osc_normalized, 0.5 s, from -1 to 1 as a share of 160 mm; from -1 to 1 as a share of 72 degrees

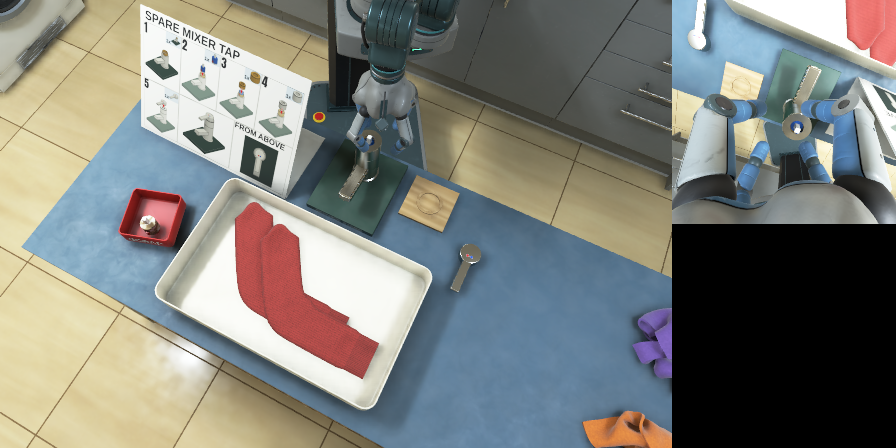R 499 -32 210, 13 1 -99, -80 -58 -11, 68, tips 0 -43 157, 43 0 157, 0 44 157, -44 0 158. Base. Camera 1047 -143 1057, -39 1 -92, 4 100 0

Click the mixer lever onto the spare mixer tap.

[0.496, 0.512, 0.004, -0.055, -0.253, 0.246, 0.15, 0.000, 0.000, 0.000, 0.000, 0.000, 0.000, 0.000, 0.000, 0.000, 0.000, 0.000, 0.000, 0.000, 0.000, 0.000]
